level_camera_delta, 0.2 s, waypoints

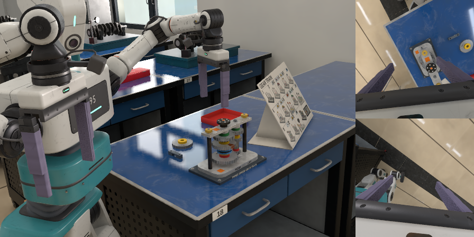R -219 333 675, 0 100 0, -34 0 -94, 128. L 95 423 1336, -1 100 -1, -43 1 90, 128. Base. Camera 731, -2 34 94, 100 6 0

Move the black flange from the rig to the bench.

R500500500 L521518544501488499500 B500500500
